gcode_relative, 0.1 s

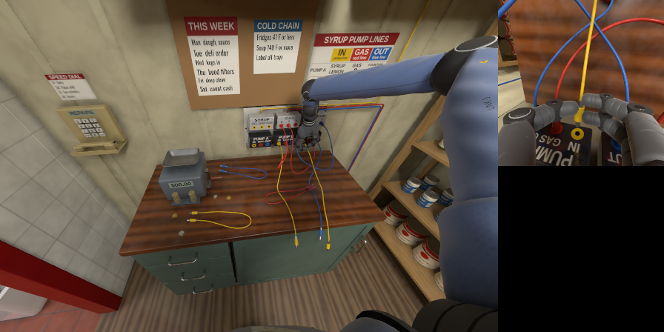R 918 -465 1031, 15 -20 -97, 0 98 -20, 4, tips 0 -15 160, 15 10 160, -15 12 161. Base. Camera 142 -19 1602, 75 -10 -65, -13 -99 0

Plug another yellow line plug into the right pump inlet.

G91 G1 X0.0 Y0.0 Z0.0 A0.0 B0.0 C0.0 S0.0
